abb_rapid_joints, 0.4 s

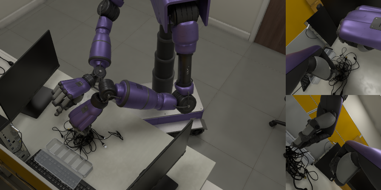R joints 48 -17 -95 53 -59 -45 104, 752 455 867, 73 39 -57, 37 48 80, 0, tips 36 77 140, 30 84 218, 10 77 130, -17 70 116, -39 68 105. L joints -3 21 13 122 16 -83 13, 609 568 834, 0 0 -100, -97 -26 0, 0, tips 28 -67 219, 29 -87 219, 11 -79 110, -18 -75 98, -39 -73 89. Torso joints 565. Camera 471 1529 2286, -12 -62 -78, -98 17 2
T_ROB_R: MoveAbsJ [48.1,-17.0,-95.4,53.2,-59.5,-44.7,104.0], vmax, fine, tool0;
T_ROB_R: g_MoveTo 0.0;
T_ROB_R: Set_thumb [36.5,77.0,140.5];
T_ROB_R: Set_index [30.4,83.9,218.0];
T_ROB_R: Set_middle [10.5,76.5,129.7];
T_ROB_R: Set_ring [-17.2,70.0,115.9];
T_ROB_R: Set_little [-38.7,67.7,104.6];
T_ROB_L: MoveAbsJ [-3.4,21.0,13.4,121.8,15.6,-83.3,13.3], vmax, fine, tool0;
T_ROB_L: g_MoveTo 0.0;
T_ROB_L: Set_thumb [27.8,-67.3,218.7];
T_ROB_L: Set_index [29.5,-87.4,218.8];
T_ROB_L: Set_middle [11.1,-78.8,109.5];
T_ROB_L: Set_ring [-17.8,-74.8,98.1];
T_ROB_L: Set_little [-38.5,-73.0,89.1];
Set_torso [565.4];

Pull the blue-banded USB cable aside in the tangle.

T_ROB_R: Set_thumb [36.5,77.1,140.5];
T_ROB_R: Set_index [30.4,83.8,218.3];
T_ROB_R: Set_middle [10.4,76.2,130.2];
T_ROB_R: Set_ring [-17.0,70.0,115.6];
T_ROB_R: Set_little [-38.5,68.0,104.8];
T_ROB_L: MoveAbsJ [-1.5,22.6,13.4,121.2,18.5,-86.3,11.9], vmax, fine, tool0;
T_ROB_L: Set_thumb [29.6,-99.3,207.4];
T_ROB_L: Set_index [34.6,-60.6,208.2];
T_ROB_L: Set_middle [11.1,-78.5,109.6];
T_ROB_L: Set_ring [-18.1,-75.1,97.5];
T_ROB_L: Set_little [-37.6,-72.8,89.2];
